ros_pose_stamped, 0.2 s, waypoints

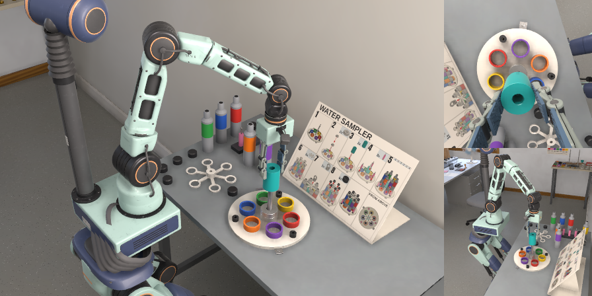R 394 -180 213, -1 0 -100, -99 15 1, 50. Base. Camera -561 -1100 1264, 51 62 -59, 77 -64 0
pose: {position: {x: 0.3945, y: -0.1799, z: 0.2130}, orientation: {x: 0.650, y: -0.760, z: -0.002, w: 0.002}}
gripper: {position: 0.0504}
base: {forward: 0.0000, left: 0.0000, turn_left: 0.000}

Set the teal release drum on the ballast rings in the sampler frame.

pose: {position: {x: 0.3949, y: -0.1799, z: 0.1783}, orientation: {x: 0.650, y: -0.760, z: -0.001, w: 0.002}}
gripper: {position: 0.0406}
base: {forward: 0.0000, left: -0.0001, turn_left: 0.000}
